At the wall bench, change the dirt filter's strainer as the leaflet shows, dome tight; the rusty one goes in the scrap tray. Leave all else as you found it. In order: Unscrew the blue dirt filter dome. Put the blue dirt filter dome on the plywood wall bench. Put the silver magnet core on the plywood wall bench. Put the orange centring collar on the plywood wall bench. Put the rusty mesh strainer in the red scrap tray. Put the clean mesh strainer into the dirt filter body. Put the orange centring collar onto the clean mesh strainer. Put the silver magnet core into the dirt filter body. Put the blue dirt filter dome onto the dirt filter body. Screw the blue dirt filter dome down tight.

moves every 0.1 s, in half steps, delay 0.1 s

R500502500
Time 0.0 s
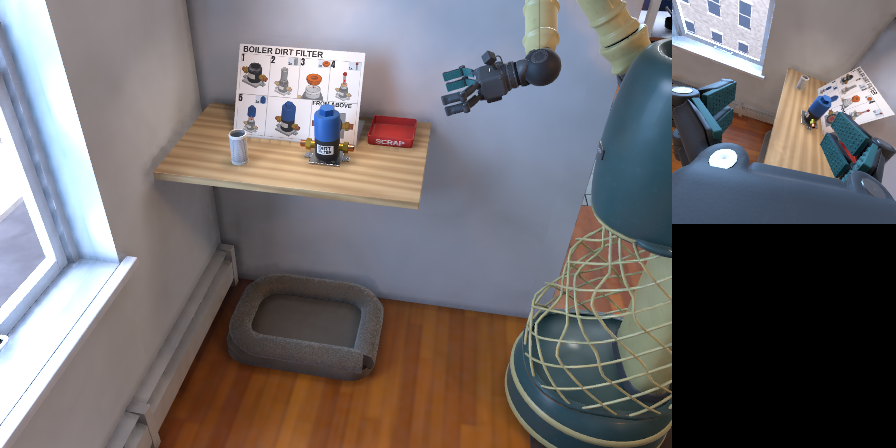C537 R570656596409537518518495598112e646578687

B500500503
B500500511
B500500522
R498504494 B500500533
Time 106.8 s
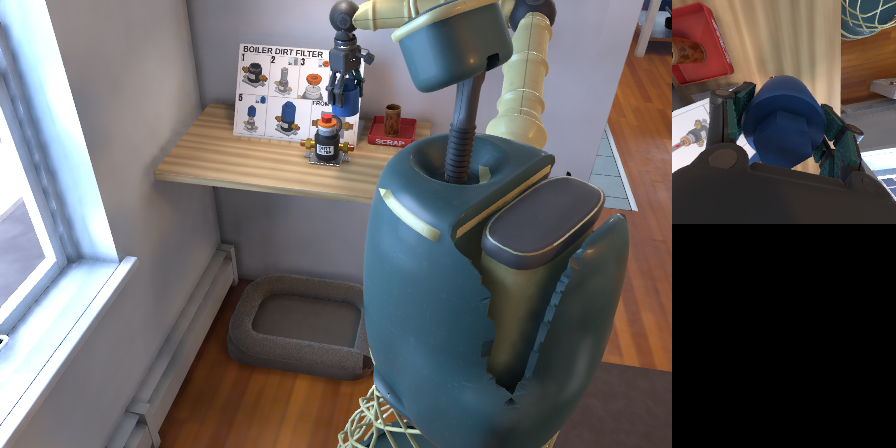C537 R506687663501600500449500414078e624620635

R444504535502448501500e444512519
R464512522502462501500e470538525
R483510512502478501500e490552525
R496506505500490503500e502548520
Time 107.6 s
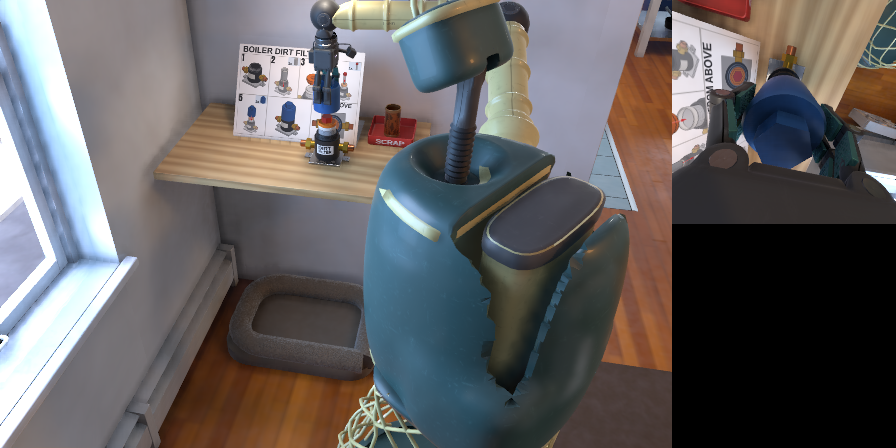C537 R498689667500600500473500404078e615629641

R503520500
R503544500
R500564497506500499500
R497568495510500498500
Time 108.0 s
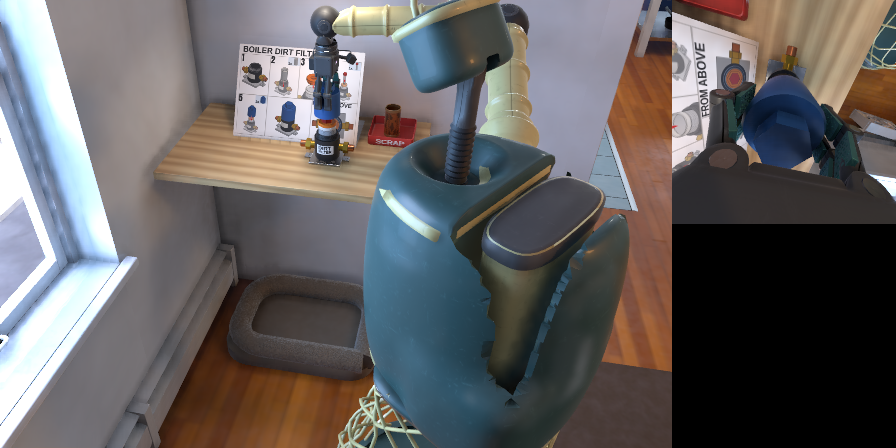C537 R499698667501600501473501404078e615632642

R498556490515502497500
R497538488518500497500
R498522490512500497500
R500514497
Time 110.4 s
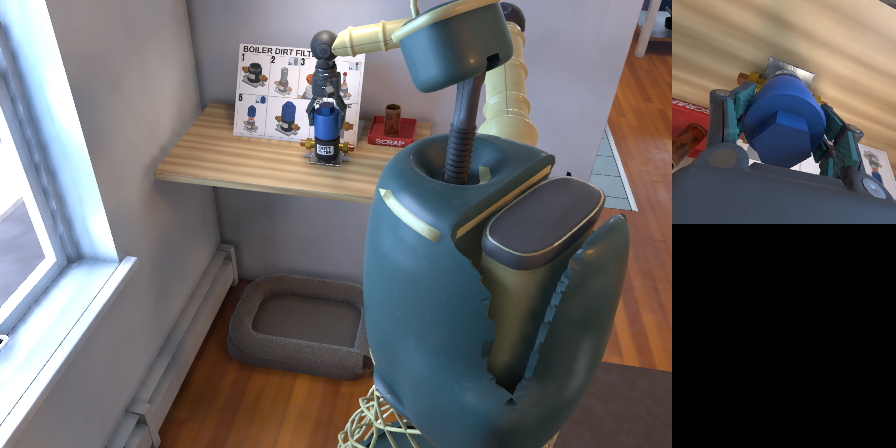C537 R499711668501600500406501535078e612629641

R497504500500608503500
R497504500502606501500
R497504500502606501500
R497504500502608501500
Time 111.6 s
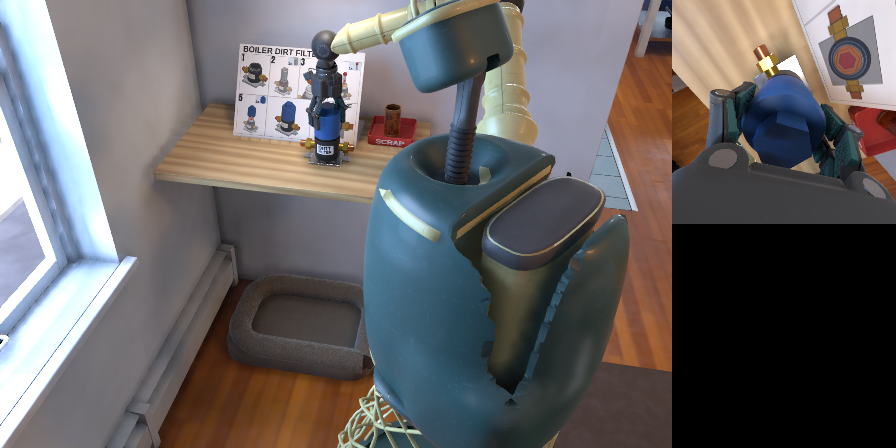C537 R499711668499600499596501527078e606612635

R499502502501606498500
R500502503501608498500
R500502503501608498500
R499502502501606498500
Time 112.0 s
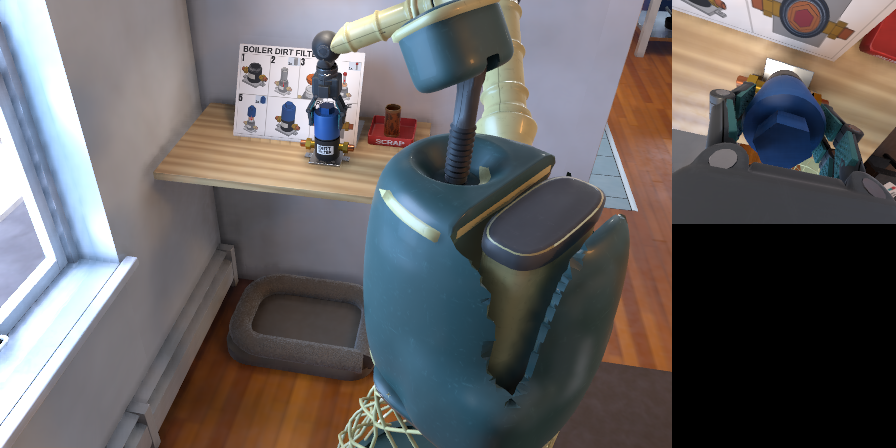C537 R499711668499600500586501450078e602604630

R500502500501608498500
R500502500500608497500
R500502500500608497500
R500502500500606497500
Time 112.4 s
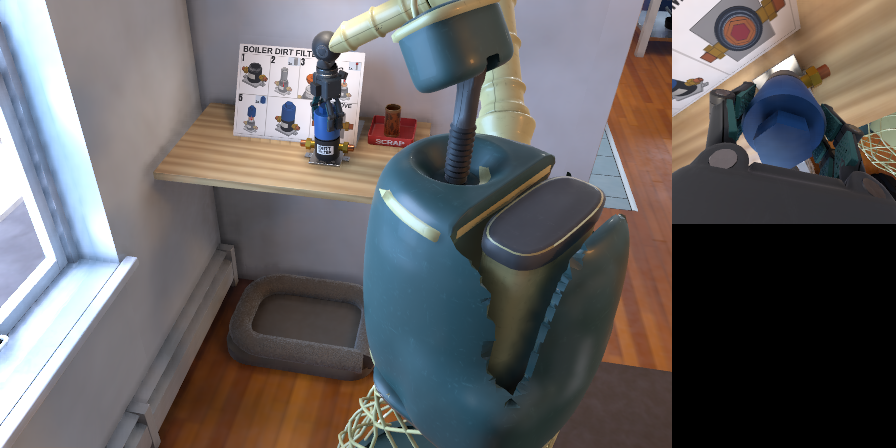C537 R499711668499600500533500405078e594595624

R500502500501588498500
R500502500501564498500
R500502500500548500500
R500502500500542500500e469480481
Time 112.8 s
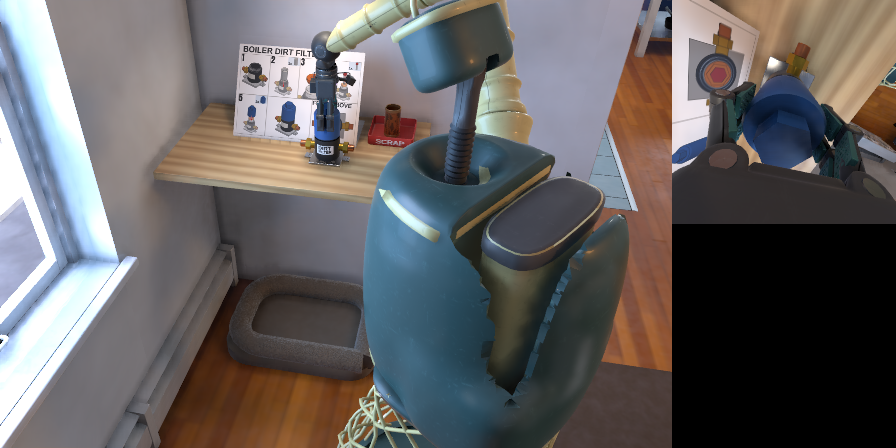C537 R499711668500600500476500403078e587588618

R498502499500540500500e446466465
R498502499501530498500e442466461
R498502499501514498500
hold
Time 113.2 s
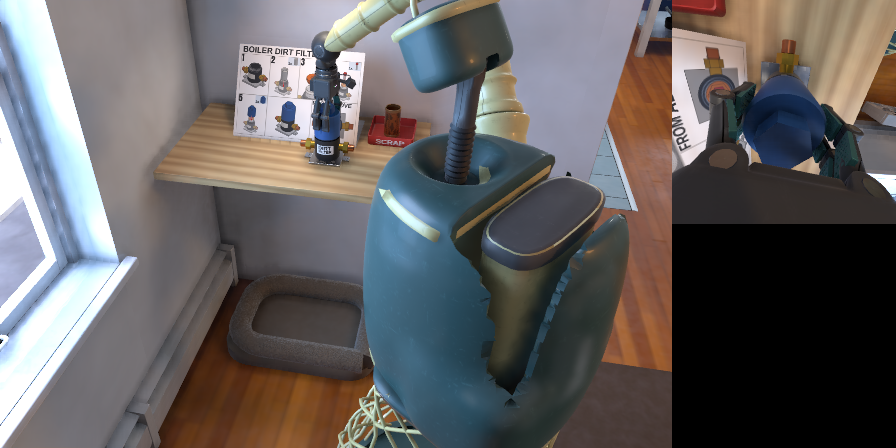C537 R499711668500600500459500409078e579583612

hold
R500502500501498498517
hold
hold
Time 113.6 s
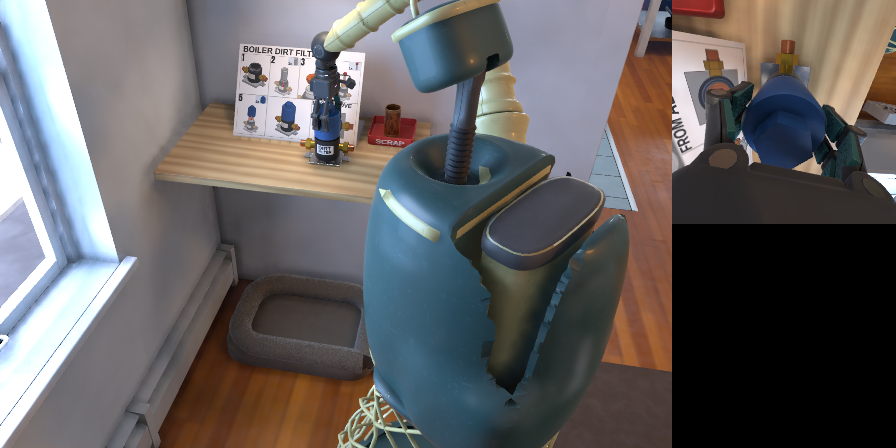C537 R499712668500600500459500409095e578583612

hold
R498498499500490500500
R498498499500452500500
R500500500500412500500
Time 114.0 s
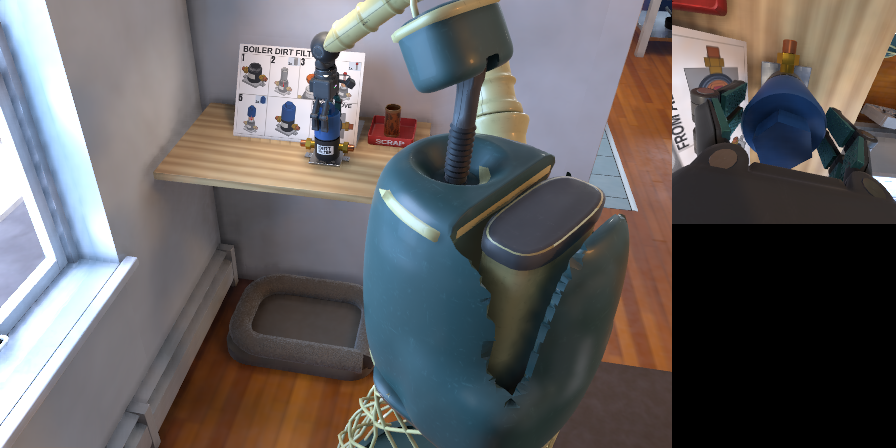C537 R499711668501600500474500403095e581584614

R502500501500396500500
R500500500499394502500
R498500499498396499500
R498498499500396500500e539540531
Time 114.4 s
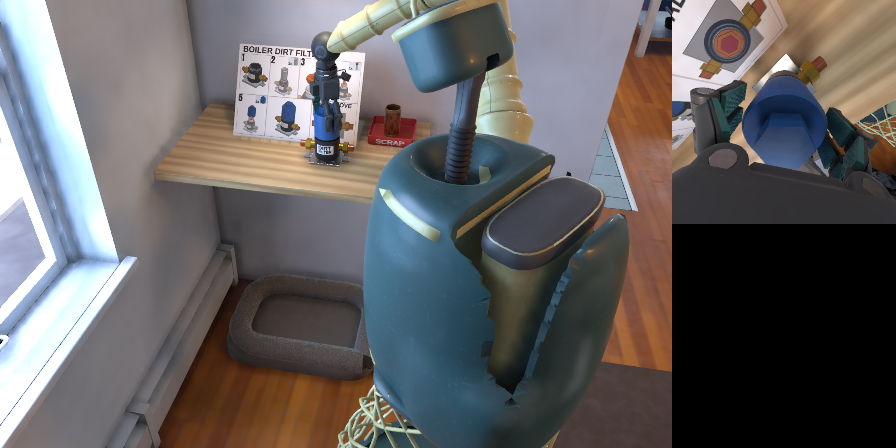C537 R499711668500600500559500419095e592594623

R498500499500394500500
R501500498500394500500
R500500500498394499500
R498500499498394499500
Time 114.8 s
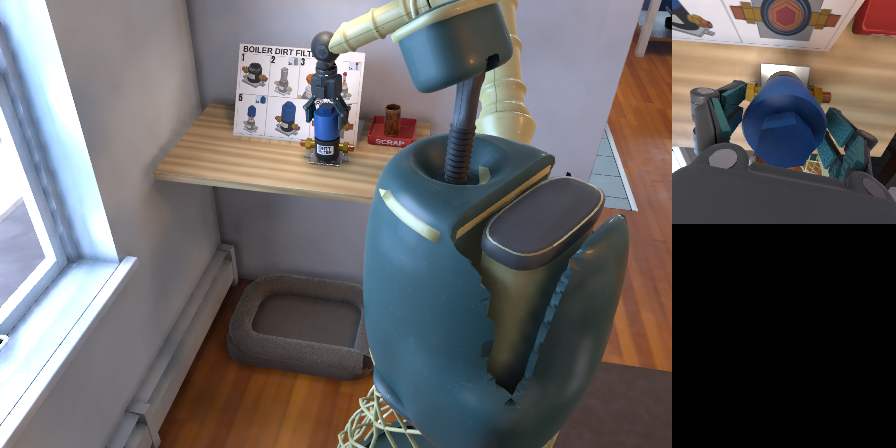C537 R499711668501600500599499486095e600603629

R498500499500394500500
R500500497500394500500
R501498498500396500500
R500500500498394499500
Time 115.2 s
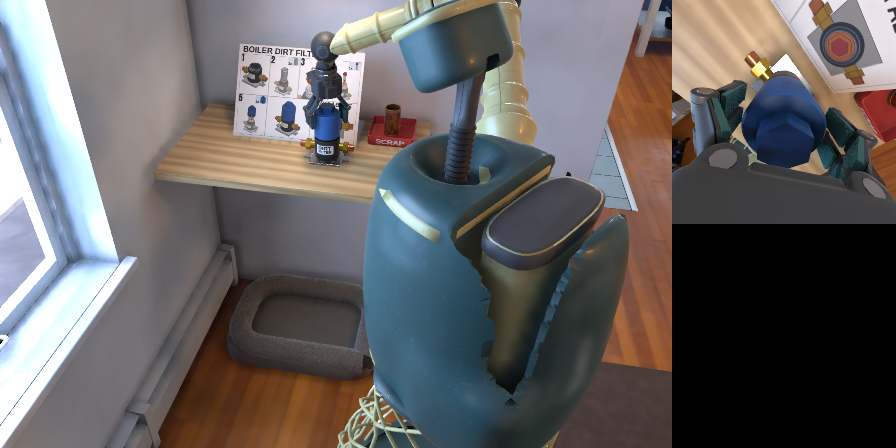C537 R499711668500600501579499562095e606611634

R498498499497394500500
R498500499499396502500
R500500497500396500500
R498500499500394500500
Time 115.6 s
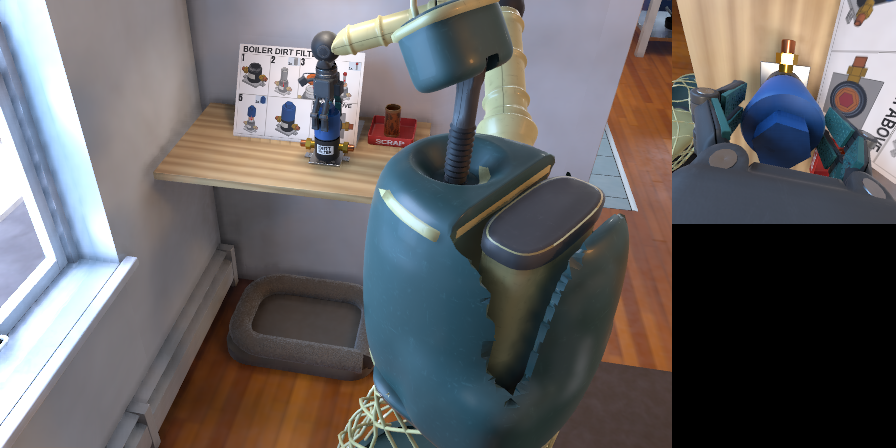C537 R499711668500600500520500598095e609619638

R498498499500394500500
R500500500500394500500
R501498498500394500500
R498500499498396499500
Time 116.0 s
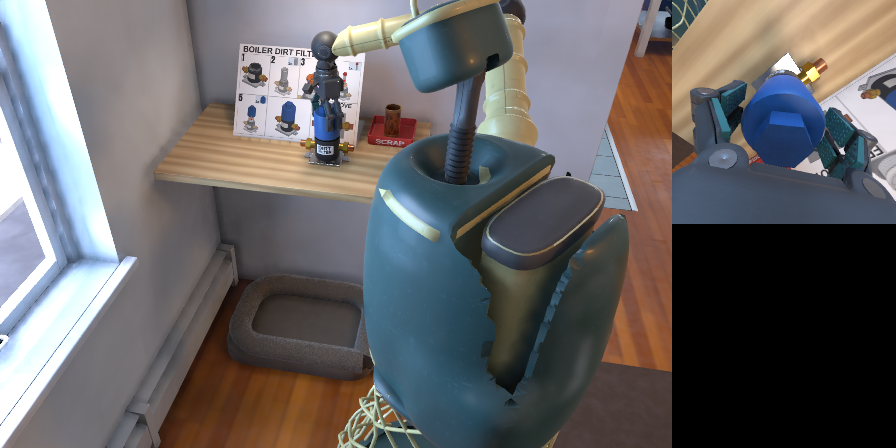C537 R499711668500600500435500576095e612625640

R498500499498396499500
R498500499500396500500
R500498497500396500500
R501498498500398500500
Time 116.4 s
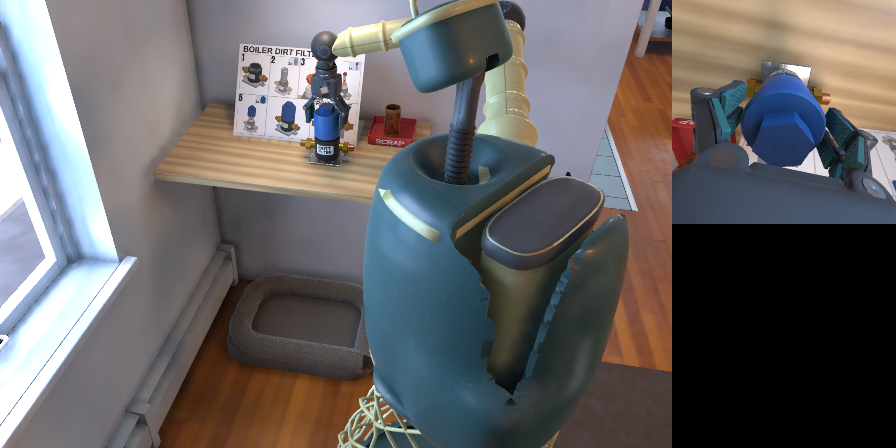C537 R499711668500600500400500508095e613629642

R498500499500398500500
R498500499500400500500
R498498499500400500500
R500498497500400500500
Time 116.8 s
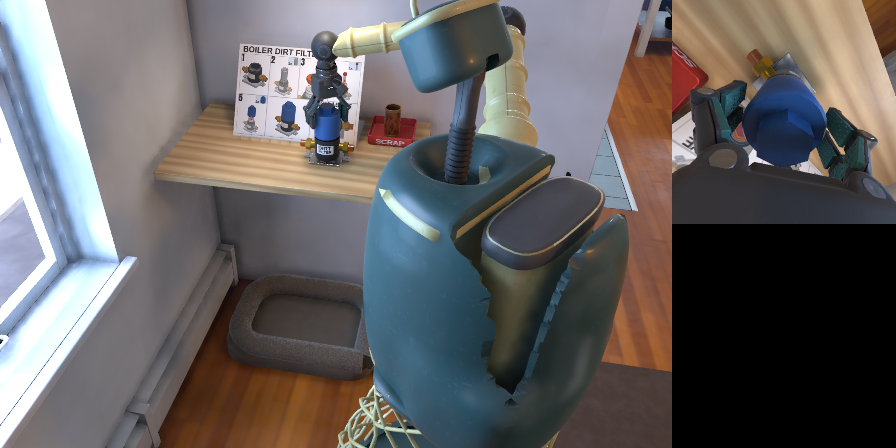C537 R499711668500600500417500445095e614633643

R501500498500400500500
R500500500500400500500
R500500500501430498500
R498498499501470498500
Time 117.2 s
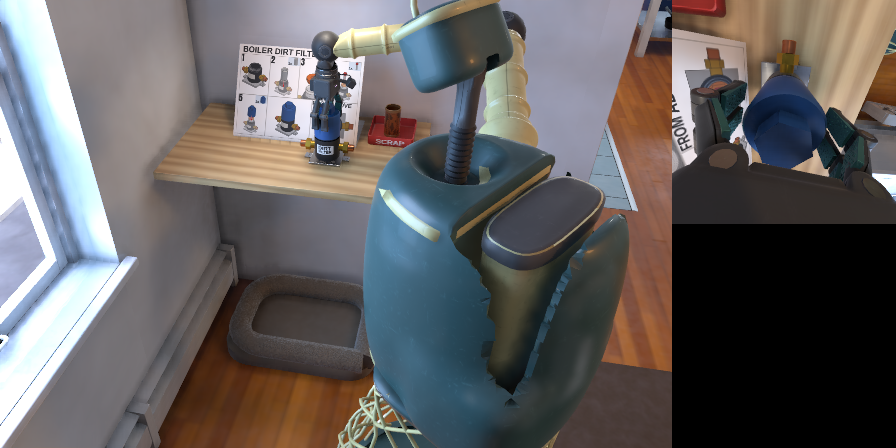C537 R499711668500600500472500404095e615636644

hold
R500498497500500500460
R498500499500502500460
R498500499500502500460
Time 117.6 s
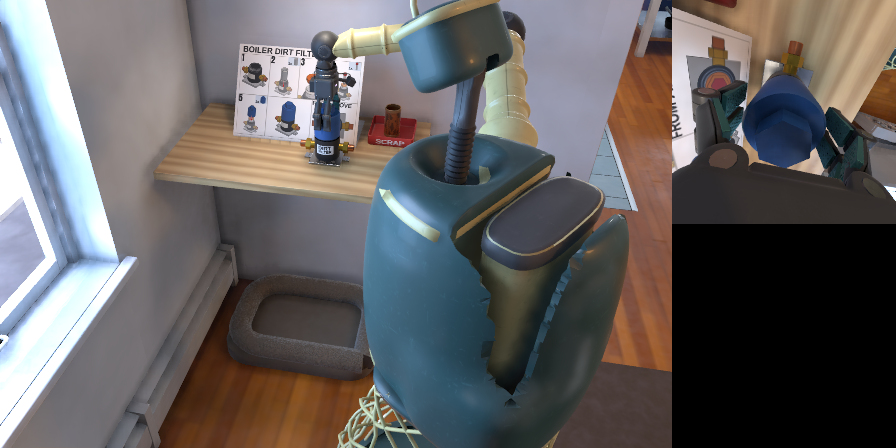C537 R499711668500600500472500404078e615636644

R500500500500500500490
R500500500500500500490
R500500500500500500490
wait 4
R500500500500542500500
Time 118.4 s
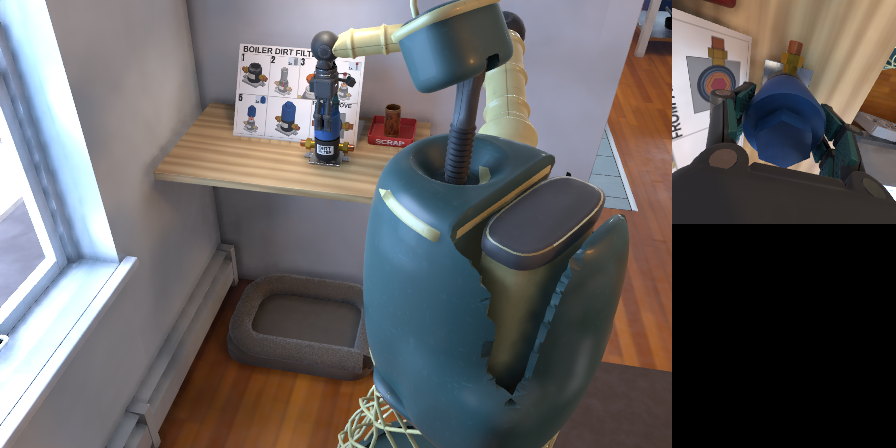C537 R499711668500600500469500405078e615636644

R500500500500586500500
R500500500500600500500
R500500500500602500500
R500500500502602501500
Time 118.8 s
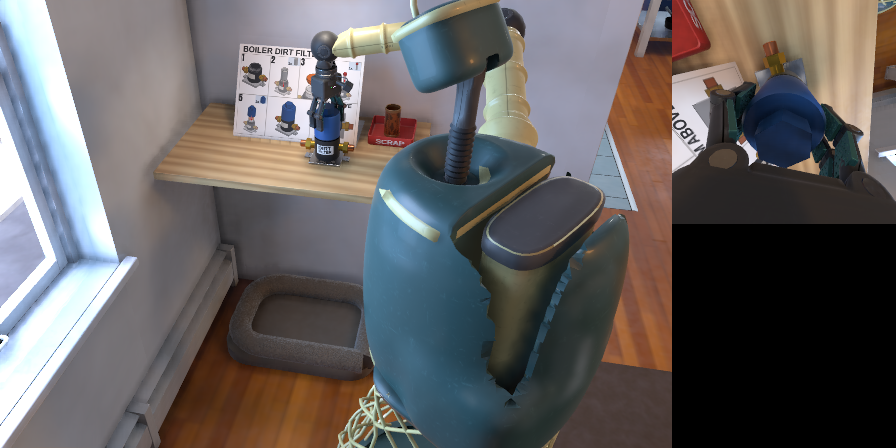C537 R499711668500600500417500444078e614633643

R500500500502600501500
R500500500500600500500
R500500500500600500500
R500500500502600501500
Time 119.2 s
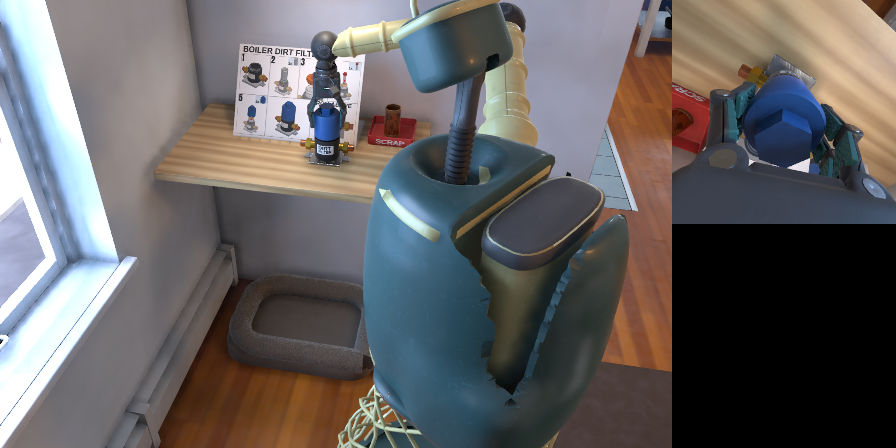C537 R499711668500600500401500517078e613629641

R500500500502600501500
R500500500502602501500
R500500500502604501500
R500500500502606501500
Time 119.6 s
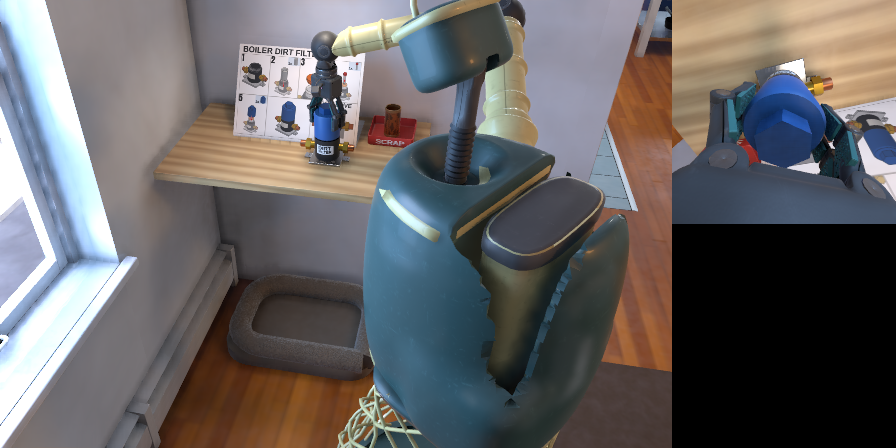C537 R499711668500600499450501586078e611624640

R500500500503606500500
R499500502503606500500
R499500502503606500500
R499500502503606500500
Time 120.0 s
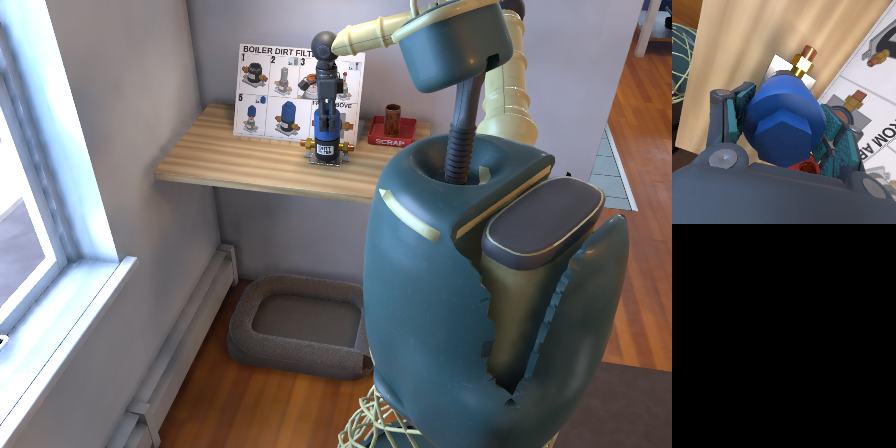C537 R499711668500600499527501596078e609619637

R499500502503606500500
R499500502503606500500
R499500502501606498500
R499500502501606498500
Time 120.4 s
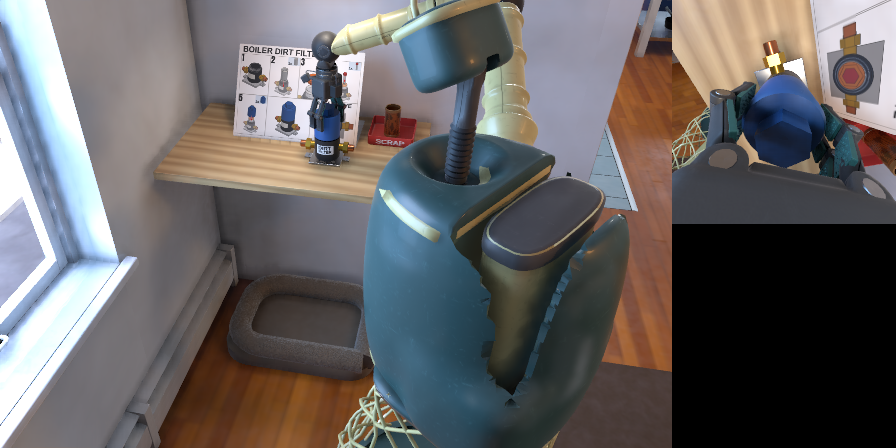C537 R499711668500600499588501547078e606612634

R499500502501604498500
R499500502503606497500
R499500502503606497500
R499502502503606497500
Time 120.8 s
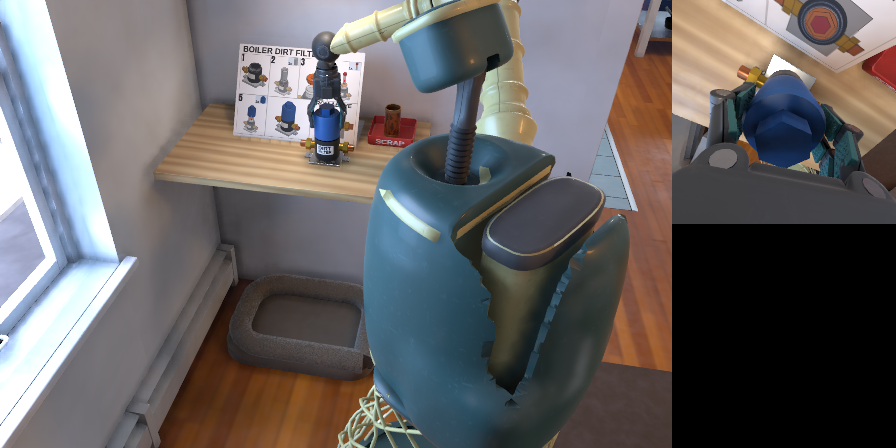C537 R499712668499600500595501469078e601604630

R499502502501606498500
R499502502501606498500
R499502502501606498500
R499502502501606498500
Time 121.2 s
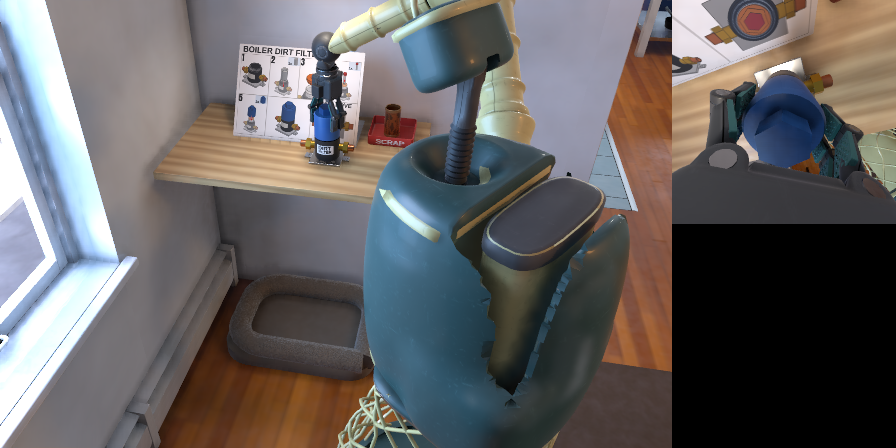C537 R499712668499600500544500410078e593594623

R499502502501606498500
R499502502501600498500
R499502502501592498500
R499502502500580500500e445466463
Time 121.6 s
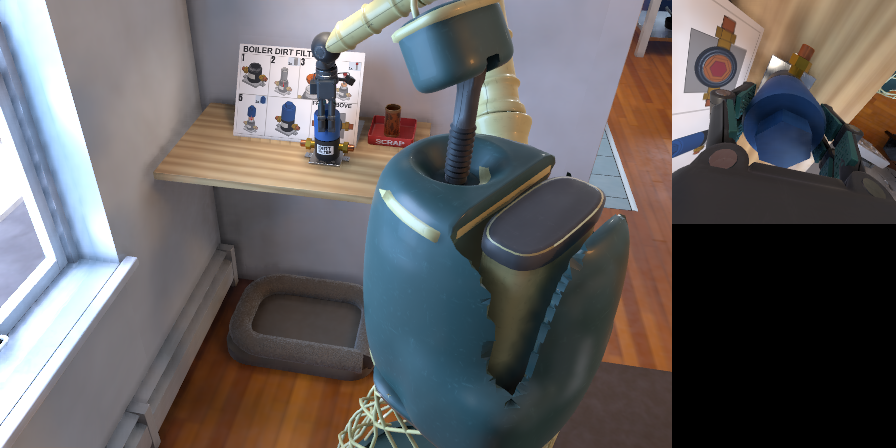C537 R499712668500600500480500402078e583586616

R499502502500548500500
R499502502501518498500
hold
hold
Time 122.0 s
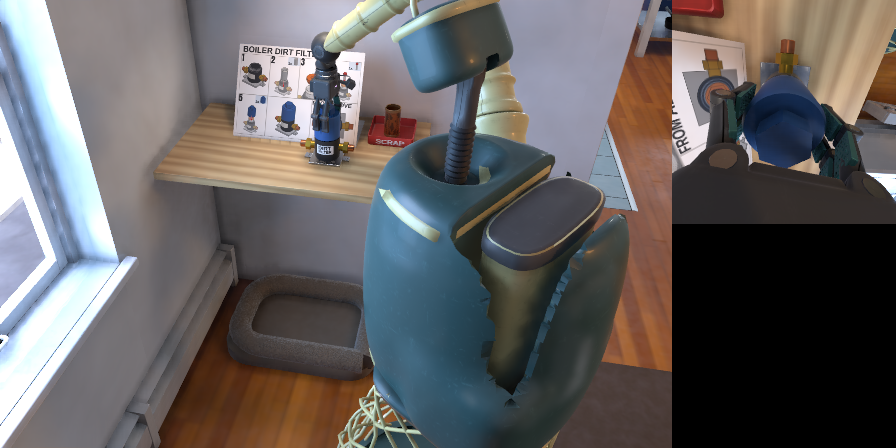C537 R499712668500600500458500409078e578583612

R499500502501498498517
hold
hold
hold
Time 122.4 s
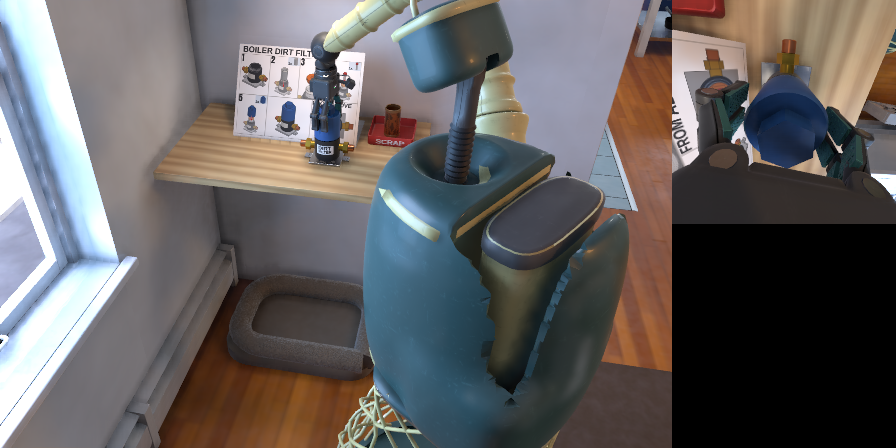C537 R499712668501600500459500409095e578583612

R498500496502492501500
R498500499500454500500
R500500500500416500500
R502500501500398500500
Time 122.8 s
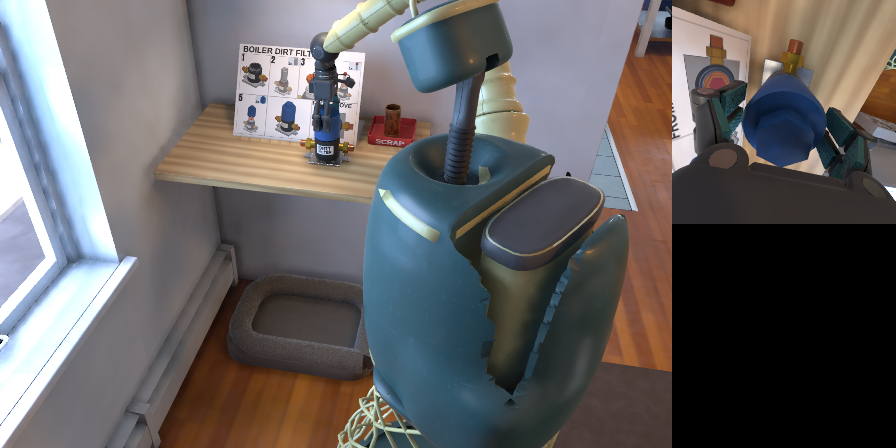C537 R499712668500600500501500400095e583586616

R501500498500394500500
R500498497498394499500
R498498499498394499500
R500500500500396500500
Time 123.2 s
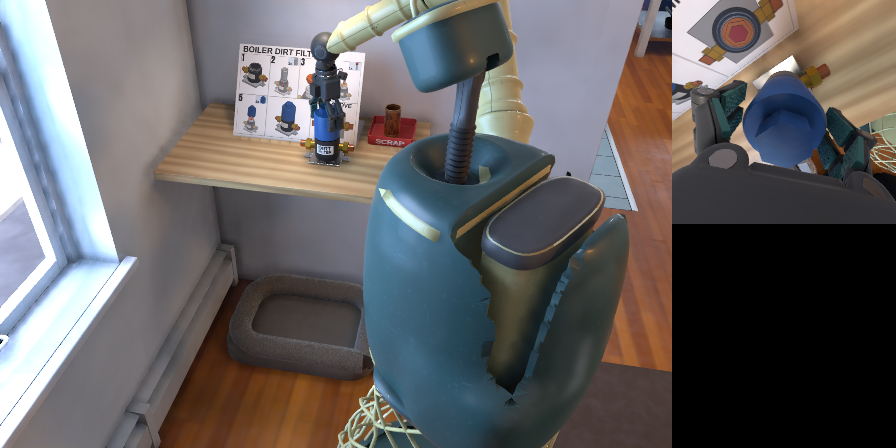C537 R499712668501600500566500425095e594596625

R500500500499396502500
R498500499499394502500
R498500499500394500500
R500500497500394500500
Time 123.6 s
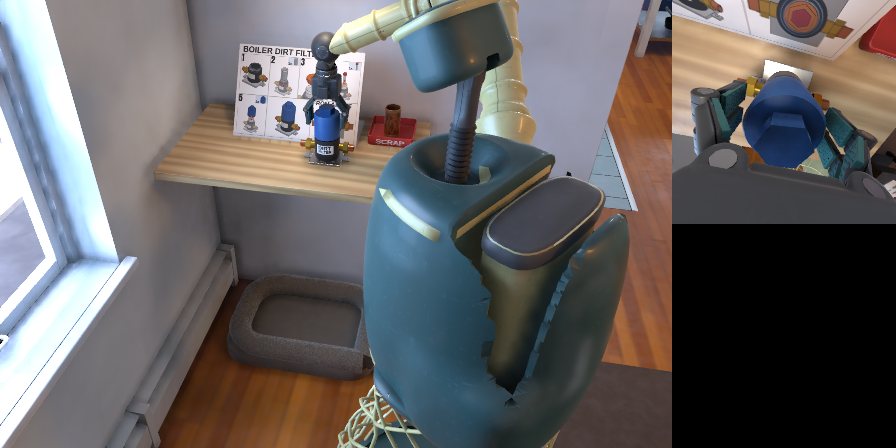C537 R499712668500600500600500504095e602605631

R500500497500394500500
R500498500500394500500
R500500500498394499500
R498500499498394499500
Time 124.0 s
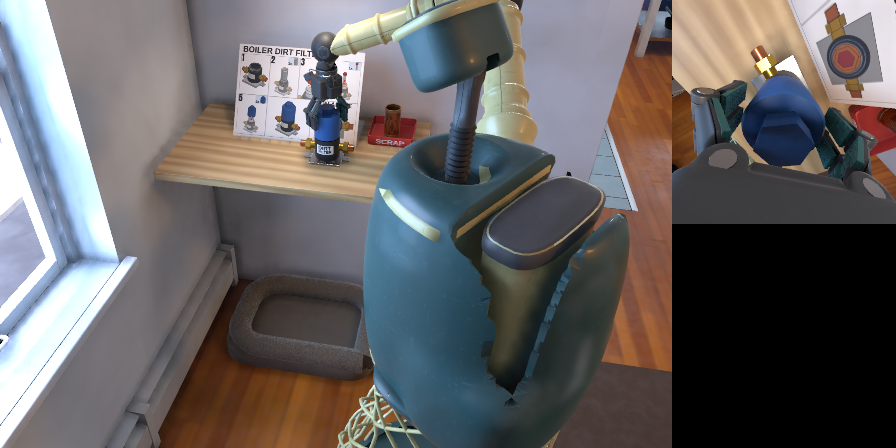C537 R499712668500600500573500568095e607614635

R498500499500394500500
R500498497500396500500
R500498497500394500500
R498500499500394500500
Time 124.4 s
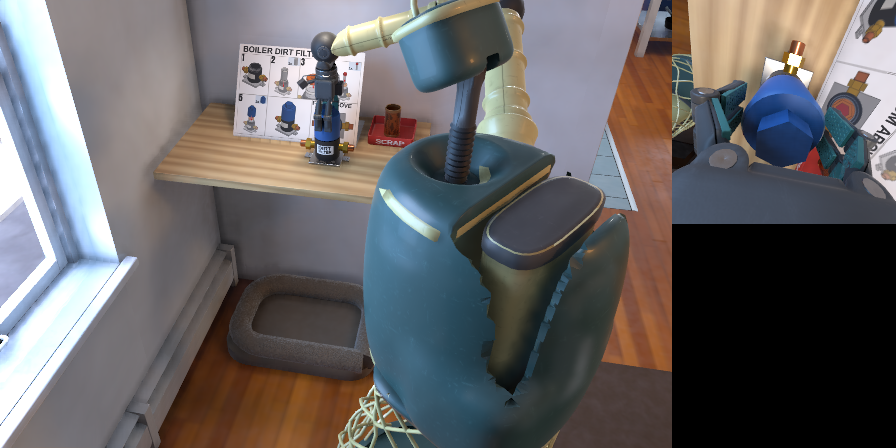C537 R499712668500600500492500600095e610620638

R500500500500396500500
R500498500498394499500
R500500497498394499500
R498500499500396500500
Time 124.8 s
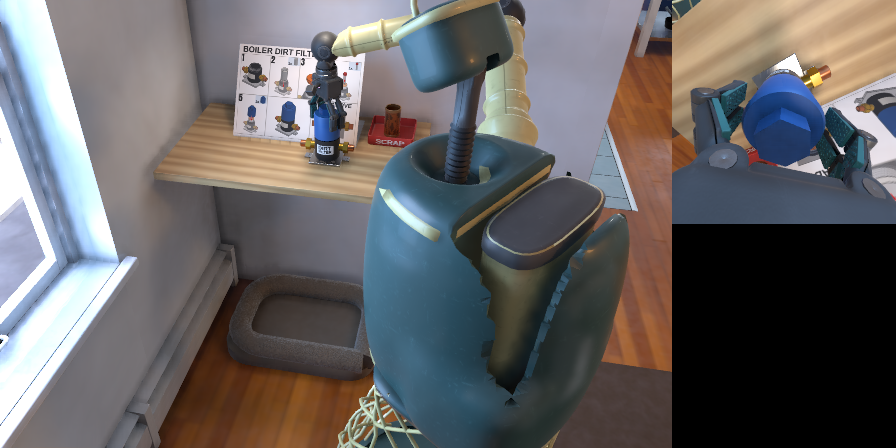C537 R499712668500600500429500571095e612626640

R498500499500396500500
R498498499500396500500
R500498497500398500500
R501500498498400499500
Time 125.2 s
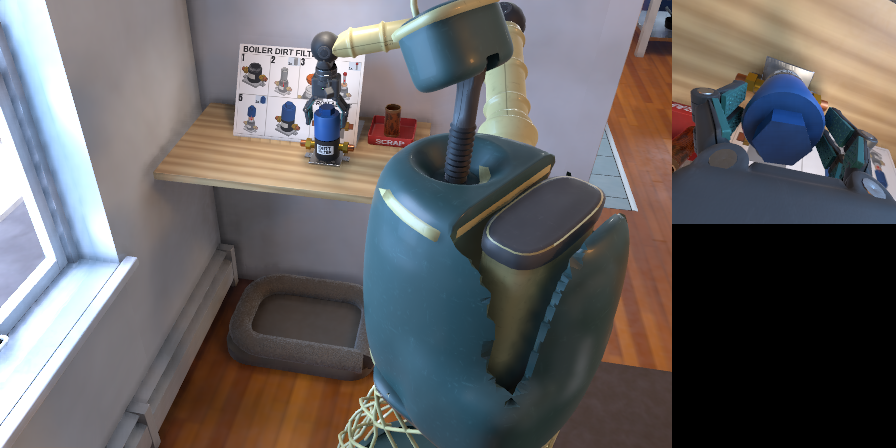C537 R499712668500600500400500500095e613631642

R500500500500400500500
R498500499500400500500
R500500497500398500500
R500498500500400500500
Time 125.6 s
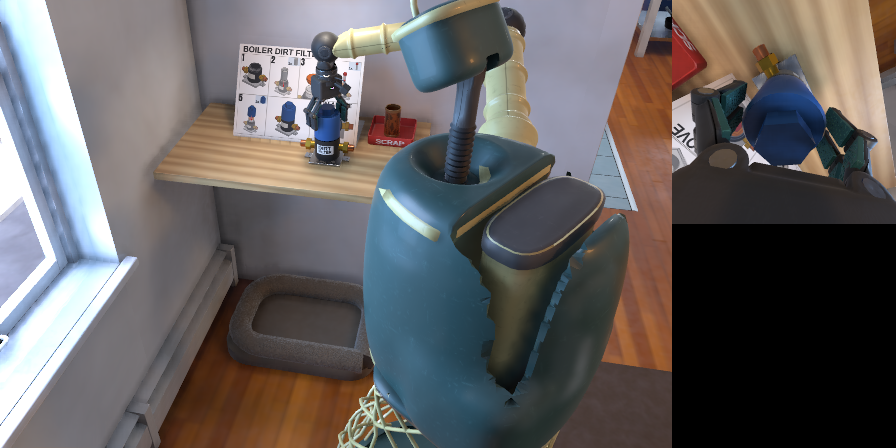C537 R499712668500600500428500431095e614634643

R498498499500400500500
R498500499500426500500
R498500499500466500500
hold
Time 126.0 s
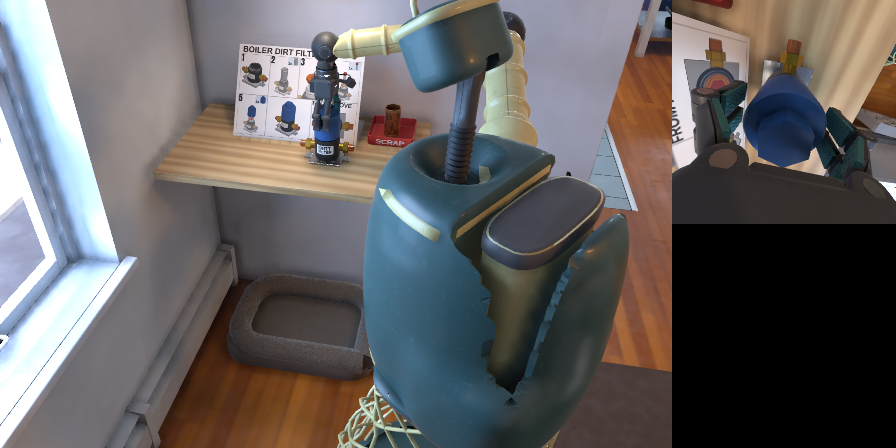C537 R499712668500600500473500404095e615636644

R500498497501500498460
R500498497501502498460
R498500499500502500460
R500500500500500500460
